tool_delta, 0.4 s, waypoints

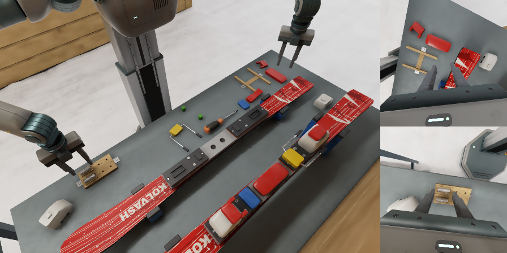R -451 735 348, 0 100 0, 78 0 62, 58. L 417 656 818, 0 100 0, 93 0 -36, 45. Base. Camera 801, -3 81 58, 100 4 0

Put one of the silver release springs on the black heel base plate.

R499499528500499501500 B500500500
